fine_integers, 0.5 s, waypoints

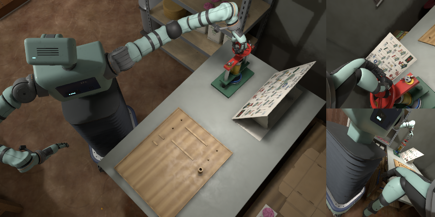R 312 -199 147, -27 0 -96, -25 97 7, 81, tips 13 -10 103, 18 89 104, 3 90 105. L 135 799 335, -1 0 -100, -84 -54 0, 17, tips 13 -25 105, 19 -54 106, 3 -54 106. Base. Camera 898 263 1447, -45 7 -89, 28 96 -6
31163,-19894,14653,3754,-28454,-485,8060,1260,-1034,10330,1783,8898,10428,339,8962,10528,13512,79874,33525,27581,-15019,-81,1674,1307,-2502,10486,1878,-5429,10645,343,-5444,10641,0,0,0

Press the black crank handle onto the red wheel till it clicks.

31164,-19906,14635,3754,-28450,-490,8060,1258,-1031,10331,1785,8896,10429,337,8960,10529,13354,78811,37681,27582,-15016,-102,4382,1292,-880,10433,1760,-7024,10532,341,-7035,10531,-6,12,1
